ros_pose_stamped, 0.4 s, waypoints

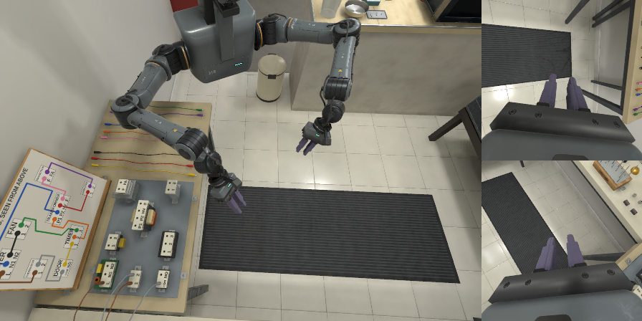R 723 -198 165, 62 25 -74, 60 -76 25, 23. L 589 146 113, 12 -46 -88, -60 -74 31, 23. Base. Camera 930 -270 986, -41 16 -90, 39 92 -1
right_pose: {position: {x: 0.7233, y: -0.1976, z: 0.1654}, orientation: {x: 0.867, y: 0.348, z: 0.357, w: 0.002}}
right_gripper: {position: 0.0232}
left_pose: {position: {x: 0.5888, y: 0.1456, z: 0.1130}, orientation: {x: 0.923, y: -0.298, z: 0.129, w: 0.207}}
left_gripper: {position: 0.0233}
base: {forward: 0.0000, left: 0.0000, turn_left: 0.000}

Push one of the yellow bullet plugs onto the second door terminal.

right_pose: {position: {x: 0.7153, y: -0.1290, z: 0.1724}, orientation: {x: 0.818, y: 0.455, z: 0.350, w: -0.004}}
left_pose: {position: {x: 0.5527, y: 0.0954, z: 0.1070}, orientation: {x: 0.884, y: -0.386, z: 0.033, w: 0.260}}
